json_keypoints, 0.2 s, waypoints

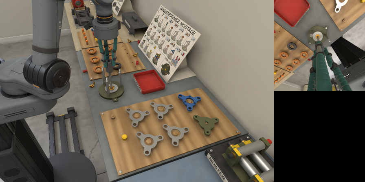R 403 86 1029, -1 0 -100, -3 -100 0, 29. Base. Camera 247 -659 1549, 27 68 -68, 93 -36 1
{"arm": {"points": [403.9, 85.7, 1148.7, 403.7, 110.8, 1028.8, 402.4, 61.9, 1028.6]}, "base": [0.0, 0.0, 0.000]}

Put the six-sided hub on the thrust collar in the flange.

{"arm": {"points": [403.5, 86.0, 1142.7, 403.6, 106.5, 1022.7, 402.5, 66.2, 1022.6]}, "base": [0.0, -0.1, 0.000]}
